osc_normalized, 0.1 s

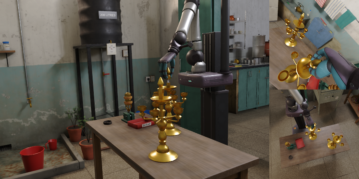R 382 215 324, 3 0 -100, 95 31 2, 23, tips 16 28 124, 24 66 125, 7 65 125, -10 43 56, -22 42 51. Base. Camera 1010 1392 462, -34 -93 -15, -94 35 -5

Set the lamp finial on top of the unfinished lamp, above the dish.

[-0.001, 0.001, -0.006, 0.000, 0.000, 0.000, 0.83, 0.000, 0.000, 0.000, 0.000, 0.000, 0.000, 0.000, 0.000, 0.000, 0.000, 0.000, 0.000, 0.000, 0.000, 0.000, 0.000, 0.000, 0.000]
